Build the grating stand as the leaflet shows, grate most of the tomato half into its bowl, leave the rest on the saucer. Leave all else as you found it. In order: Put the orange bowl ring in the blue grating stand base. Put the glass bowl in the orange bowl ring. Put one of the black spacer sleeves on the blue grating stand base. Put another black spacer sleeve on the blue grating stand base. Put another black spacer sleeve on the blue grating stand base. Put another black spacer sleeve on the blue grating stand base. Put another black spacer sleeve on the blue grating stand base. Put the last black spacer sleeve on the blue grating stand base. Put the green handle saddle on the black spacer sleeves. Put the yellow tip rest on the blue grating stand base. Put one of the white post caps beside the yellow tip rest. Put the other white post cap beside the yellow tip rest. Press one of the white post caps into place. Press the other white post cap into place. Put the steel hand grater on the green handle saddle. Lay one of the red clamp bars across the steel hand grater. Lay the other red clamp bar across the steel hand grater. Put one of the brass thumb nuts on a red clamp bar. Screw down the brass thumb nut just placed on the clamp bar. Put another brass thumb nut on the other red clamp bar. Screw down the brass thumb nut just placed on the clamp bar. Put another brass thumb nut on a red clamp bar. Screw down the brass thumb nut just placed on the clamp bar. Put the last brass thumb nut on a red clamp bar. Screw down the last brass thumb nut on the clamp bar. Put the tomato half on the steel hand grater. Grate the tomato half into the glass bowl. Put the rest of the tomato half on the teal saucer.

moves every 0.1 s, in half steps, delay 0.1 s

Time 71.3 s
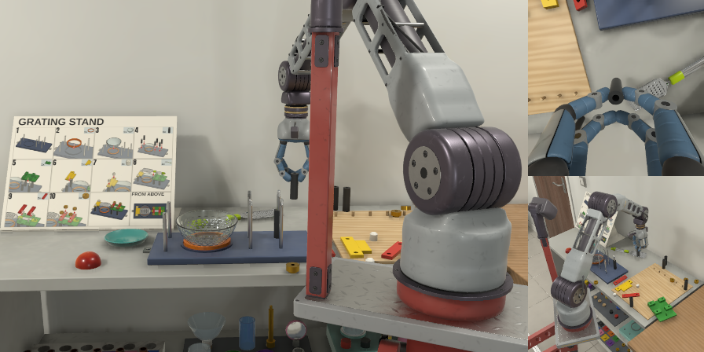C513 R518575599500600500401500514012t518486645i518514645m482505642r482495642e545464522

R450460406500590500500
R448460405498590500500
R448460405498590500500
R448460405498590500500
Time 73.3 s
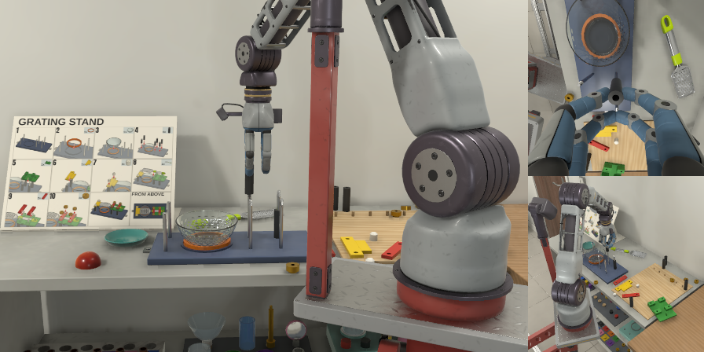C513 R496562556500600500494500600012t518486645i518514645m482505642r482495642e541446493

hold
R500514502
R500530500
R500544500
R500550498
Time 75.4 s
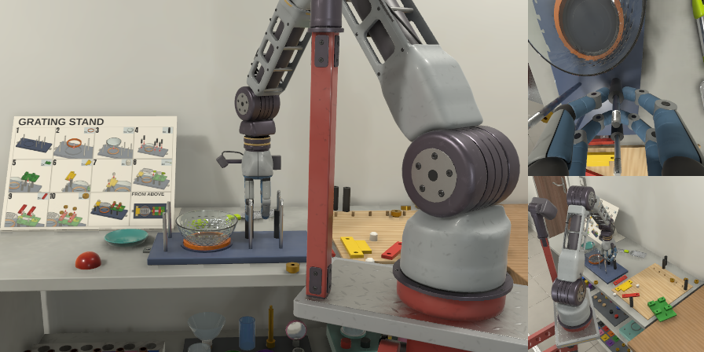C513 R496588556501600500494500600015t518485646i518516646m482506643r482494643e532456505

Rt500500499m500500499r500500499
Rt500499500i500500499m500500499r500500499
Rt500495500i500504500m500505500r500495500
Rt500492501i500507501m500511503r500489503
Ri500507501m500513503r500488503
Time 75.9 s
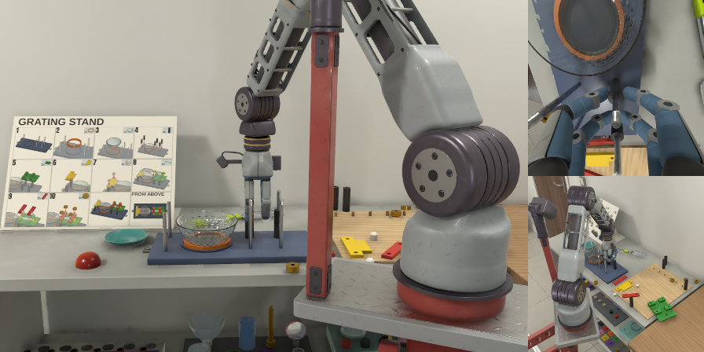C513 R496589556501600500494500600018t518483645i518517645m482508642r482492642e532456505

R500496500t500498501i500503501m500510503r500490503
R500476500t500498501i500503501m500509502r500491502
R502452500
R506420498t500498500
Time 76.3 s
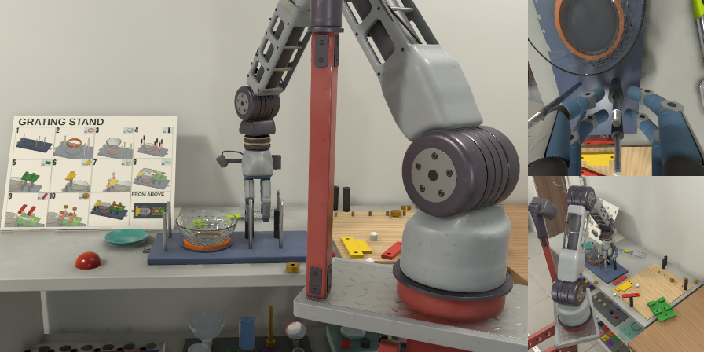C513 R496587556501600500494500600030t518477646i518523646m482520646r482480646e532455504

R518402495
R547406486m500501500
R579432478
R601464471
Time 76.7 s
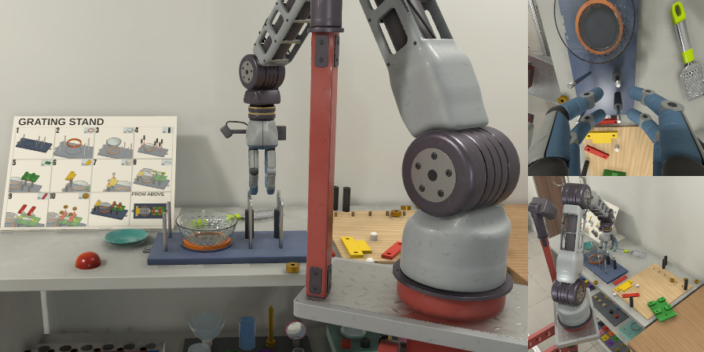C513 R500570555501600500494500600034t518475646i518525647m482524646r482476646e541447495

R612490467
R614510465
R614516465
R614520465
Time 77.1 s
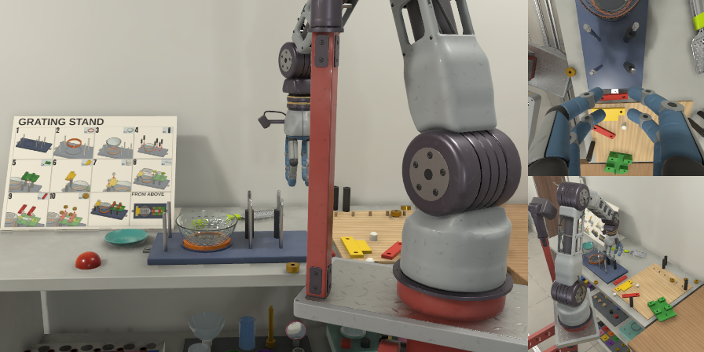C513 R521566549500600500494500600034t518475646i518525647m482524646r482476646e553441486

R614520465
R614522467
R614522467
R614522467
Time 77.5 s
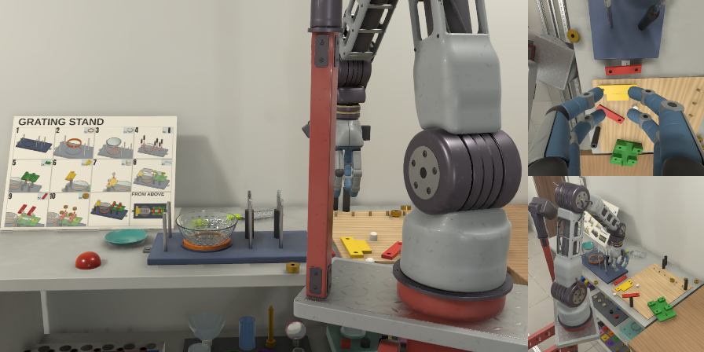C513 R544570542500600500494500600034t518475646i518525647m482524646r482476646e562438480

R614520465
R614520465
R614520467
R612522467
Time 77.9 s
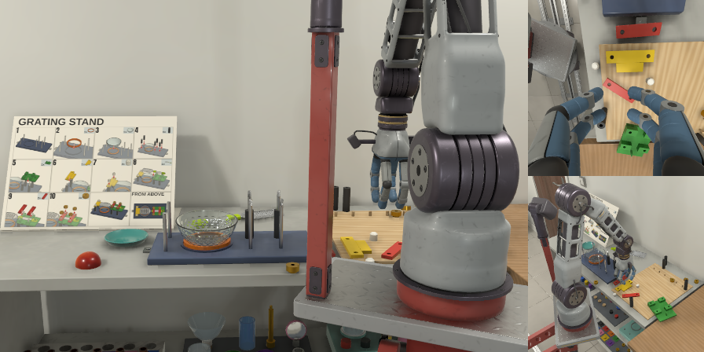C513 R567574535500600500494500600034t518475646i518525647m482524646r482476646e569437477

R608522469
R581524476
R551524486
R524518495
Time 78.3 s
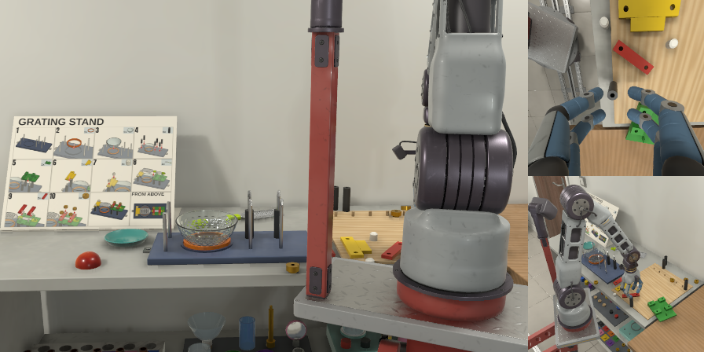C513 R588579528499600500494500600034t518475646i518525647m482524646r482476646e576437478

R512510499
R504504500500502500500
R502502500
hold
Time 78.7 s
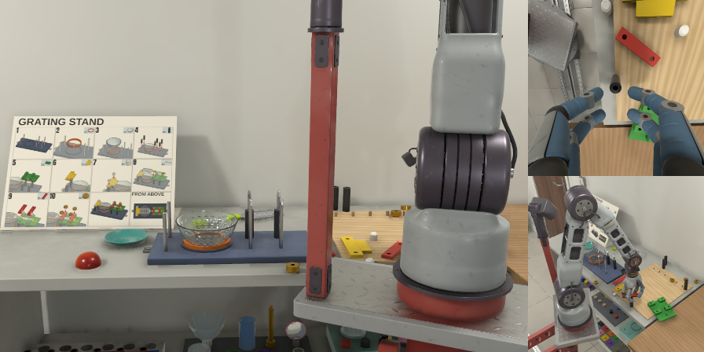C513 R591581527500600499495501600034t518475646i518525647m482524646r482476646e578438481

hold
R504510500
R508522500
R508530500
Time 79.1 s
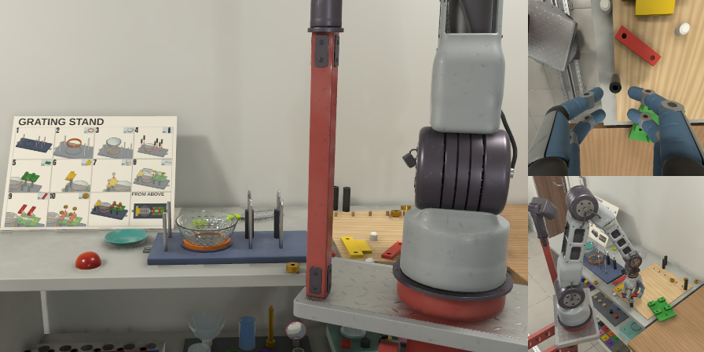C513 R592583527500600499495501600034t518475646i518525647m482524646r482476646e578438481

R504530500
R500528500
R500524500
R500516500
